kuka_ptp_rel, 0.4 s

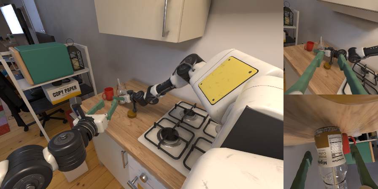R joints -61 131 34 71 17 -26 -58, 830 -582 64, 93 -13 -35, 14 99 -1, 118. L joints 108 0 -100 95 6 -39 -86, 574 -302 255, 53 -83 -14, -82 -55 15, 45. Torso joints 476. Camera 170 -67 577, 57 -64 -52, -75 -67 0

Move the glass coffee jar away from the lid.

R: PTP_REL {A1 8.56, A2 -7.07, A3 -3.49, A4 14.24, A5 0.30, A6 -4.68, A7 -6.25}
